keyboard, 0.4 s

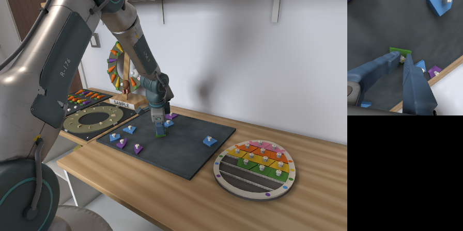R -85 468 855, -2 94 35, -3 -35 94, 13. Base. Camera 496, -3 43 90, 100 7 0

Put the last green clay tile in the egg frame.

> d13 r28 s13 q3 x5
